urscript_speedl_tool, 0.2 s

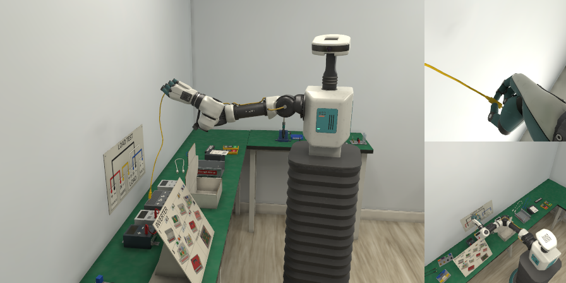R -191 261 1613, -57 -28 77, -71 -31 -64, 0, tips 18 35 106, 19 55 108, 7 45 63, -10 43 56, -22 42 51. Base. Camera 920, 0 30 96, 100 1 0

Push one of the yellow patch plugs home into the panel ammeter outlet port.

speedl(in_tool([-0.005, -0.009, 0.005, 0.00, 0.00, 0.00]), a=5)
rq_move(255)
set_thumb([0.000, 0.000, 0.000])
set_index([0.000, 0.000, 0.000])
set_middle([0.000, 0.000, 0.000])
set_ring([0.000, 0.000, 0.000])
set_little([0.000, 0.000, 0.000])
set_base([-0.276, -0.028, 0.15])
